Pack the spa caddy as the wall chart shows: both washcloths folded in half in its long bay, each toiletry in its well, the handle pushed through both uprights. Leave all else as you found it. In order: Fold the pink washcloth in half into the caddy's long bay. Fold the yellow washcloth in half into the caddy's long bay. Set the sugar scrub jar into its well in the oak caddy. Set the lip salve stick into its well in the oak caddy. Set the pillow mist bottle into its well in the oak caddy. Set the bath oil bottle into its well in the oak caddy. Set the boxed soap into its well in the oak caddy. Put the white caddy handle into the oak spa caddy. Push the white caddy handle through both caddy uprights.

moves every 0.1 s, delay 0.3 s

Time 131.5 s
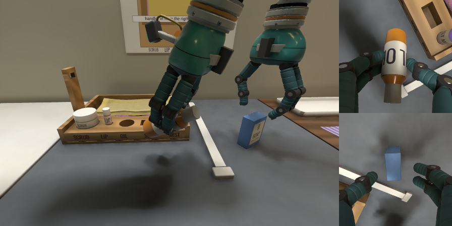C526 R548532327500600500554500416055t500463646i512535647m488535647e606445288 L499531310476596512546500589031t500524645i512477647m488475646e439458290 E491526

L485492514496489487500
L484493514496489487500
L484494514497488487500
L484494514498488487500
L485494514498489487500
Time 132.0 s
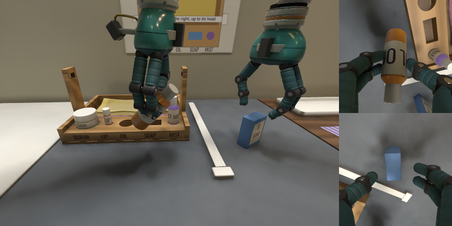C526 R548532327500600500554500416055t500463646i512535647m488535647e606445288 L491527318498600500525500597031t500524645i512477647m488475646e422460288 E491526

L484495514499489487500
L484496514500488486500
L484496514500488486500
L484497514500489486500
L484499514501489487500
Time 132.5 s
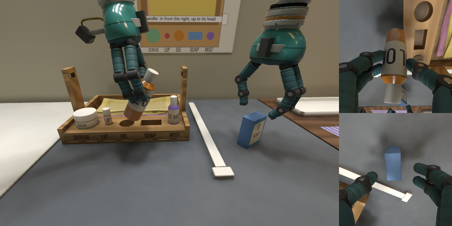C526 R548532327500600500554500416055t500463646i512535647m488535647e606445288 L483524326523597499503500600031t500524645i512477647m488475646e407465282 E491526

L484501514502488487500
L485503514503488487500
L485506513503489487500
L487510511504489487500
L490514508504489488500
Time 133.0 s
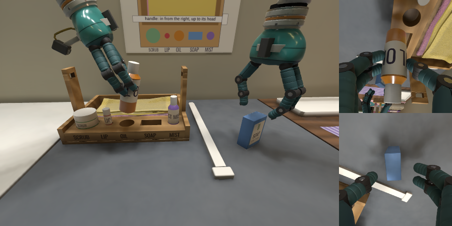C526 R548532327500600500554500416055t500463646i512535647m488535647e606445288 L475523334546588508481501598031t500524645i512477647m488475646e394471275 E491526

L494517504503491490500
L497515502502495494500
L499512500501498498500
L500507500501499499500
hold
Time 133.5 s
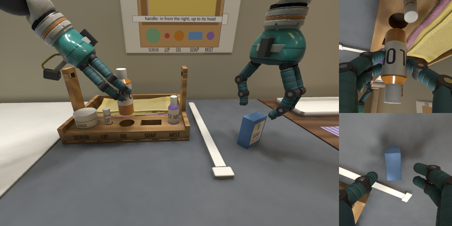C526 R548532327500600500554500416055t500463646i512535647m488535647e606445288 L470530339561576523463501593031t500524645i512477647m488475646e387480267 E491526

hold
hold
L500501500499500501500
L500502500499500502500
L499503500499500502500
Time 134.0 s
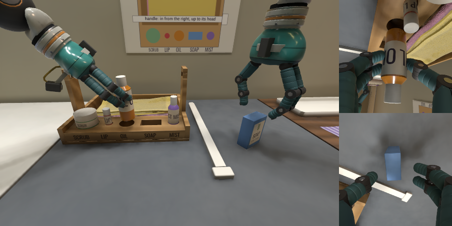C526 R548532327500600500554500416055t500463646i512535647m488535647e606445288 L470532339562574525462501593031t500524645i512477647m488475646e386481266 E491526

L499504500498500502500
L499504500
L499504500499500501500
L499505500
L500505500
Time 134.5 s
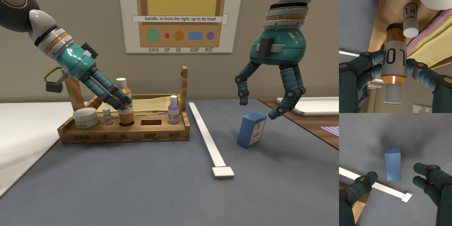C526 R548532327500600500554500416055t500463646i512535647m488535647e606445288 L470534339560577523462502592031t500524645i512477647m488475646e388481268 E491526

L500505500
L500505500i500509497m500509498
L500505500
L500505500
L499505500
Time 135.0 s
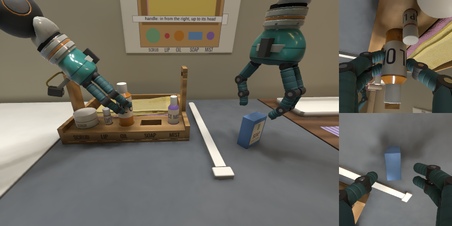C526 R548532327500600500554500416055t500463646i512535647m488535647e606445288 L470537339559578522462502592031t500524645i512477647m488475646e388482268 E491526

L499505500
L500505500
L500505500
L500505500
L500505500
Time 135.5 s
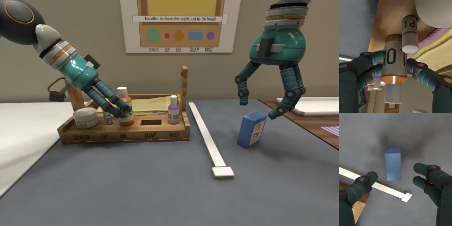C526 R548532327500600500554500416055t500463646i512535647m488535647e606445288 L469540339559578522462502592030t500524645i512477646m488476646e388484268 E491526

L500503500
L500501500
hold
hold
R500504500t500505500i500495500m500495500 Lt500493498i500506498m500506498
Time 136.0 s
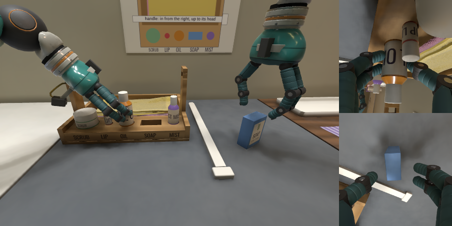C526 R548532327500600500554500416055t500463646i512535647m488535647e606445288 L469542339559577522462502592030t500524645i512477646m488476646e389485268 E491526

R500510500 L500499500t500498500i500502500m500502500
R500518501t500505500i500495500m500495500 L500498500t500501500i500499500m500499500
R500522501t500502500i500499500m500498500e494506506 L500497500t500502500i500498500m500498500
R501519501t500505499i500496499m500496499e495505505 L500493500t500503500i500496500m500496500
R500512501500499500500t500502500i500498500m500498500 L500487500t500504500i500495500m500496500
Rt500506499i500495499m500495499 L500474499t500507500i500493500m500493500e496483502
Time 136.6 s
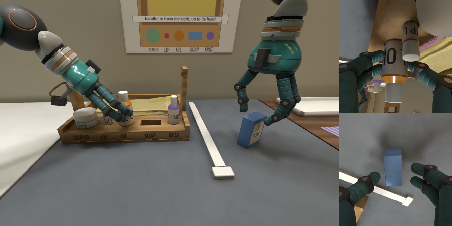C526 R548539327500600500554500416046t500468646i512531647m488531647e605447290 L469542339559578522462502592034t500526646i512476647m488474647e389485268 E491526

R500501500t500500501i500499500m500499500 L500462500500501501500i500494500m500496500
Rt500499500 L499464500499507502500
Rm500502500 L499473499499513502500
L498481498499517502500
Rm500501500 L496486498499518503500
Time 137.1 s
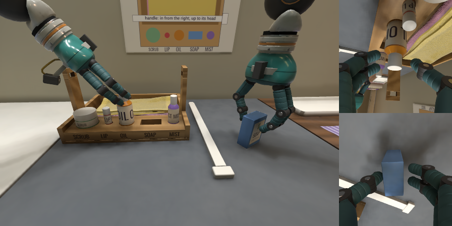C526 R548542327500600500555500416039t500472646i512528646m488527646e604448291 L469527339559579520466502594048t500533646i512468647m488468647e388476269 E491526

L493489497499518504500
L491490496500519504500
L490491495500519503500
L490493495500518503500
L490495494500518504500
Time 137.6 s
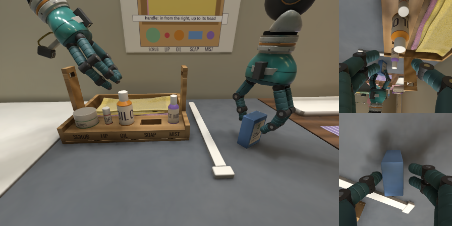C526 R548542327500600500555500416041t500470645i512528646m488529646e604448291 L466519337557582499499502600049t500534646i512468647m488468647e393473274 E491526

L489496494501518504500
L488496495501518504500
L488497494501519504500
L489497494501519503500
L489497494501518503500
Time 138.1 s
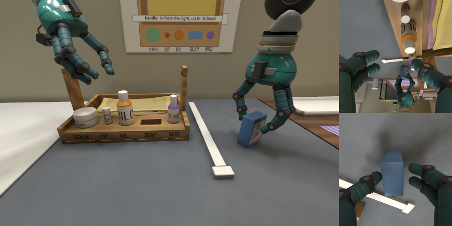C526 R548542327500600500555500416041t500470645i512528646m488529646e604448291 L460516334548586482532502595049t500534646i512468647m488468647e398470277 E491526

L488497495502518503500
L488498495503518503500
L488499494502518503500
L488499494502518503500
L488499495503519503500
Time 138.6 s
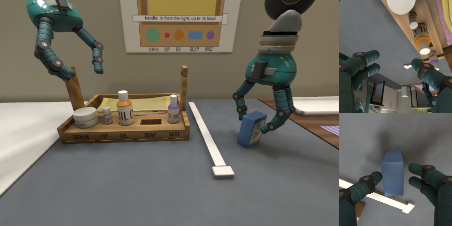C526 R548542327500600500555500416041t500470645i512528646m488529646e604448291 L453515330535589470563501578049t500534646i512468647m488468647e401467280 E491526

L488499495503519503500
L488499494503518502500e499492499
L489499495503517502500e497487498
L493499497502510501500e498490499
L497501499500503500500
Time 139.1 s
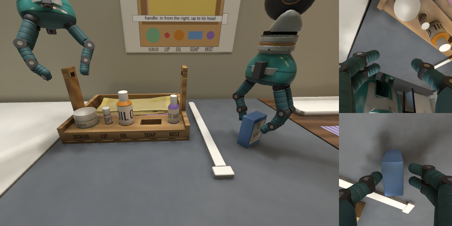C526 R548542327500600500555500416041t500470645i512528646m488529646e604448291 L446514327519592466586502551049t500534646i512468647m488468647e402464280 E491526

hold
hold
L495500497501508501500
L490499495503516501500e496492498
L488498495504518501500e494487496
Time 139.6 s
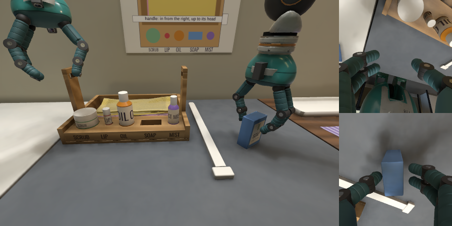C526 R548542327500600500555500416041t500470645i512528646m488529646e604448291 L444514326515593465590501543049t500534646i512468647m488468647e401462280 E491526

L488499495504518501500e493490495
L487499495503518501500
L487499495503518500500
L487499495503518500500
L487499495504518500500
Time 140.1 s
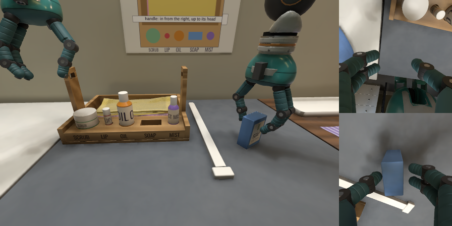C526 R548543327500600500555500416041t500470645i512528646m488529646e604448291 L437514324502595468599502512049t500534646i512468647m488468647e398458277 E491526

L487499495504518500500
L487498496503518500500
L487498496503518499500
L486498496503518499500
L486498495503519499500
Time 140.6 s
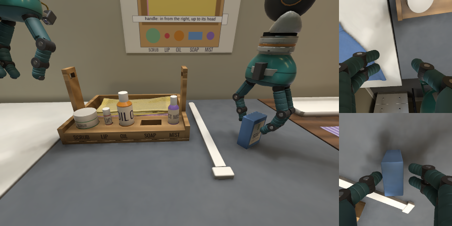C526 R548543327500600500555500416041t500470645i512528646m488529646e604448291 L430513321493597476597502477049t500534646i512468647m488468647e392457273 E491526

L487498495503519498500
L487498496503518498500
L486498496503518498500
L486498496503518498500
L486497496502518498500
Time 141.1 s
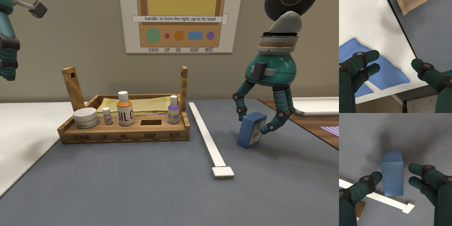C526 R548543327500600500555500416041t500470645i512528646m488529646e604448291 L422512319489598485583501445049t500534646i512468647m488468647e385455267 E491526

L487497496502518497500
L487497496502518497500
L486497496502518497500
L486496496502518497500
L486496496501518497500e491494486
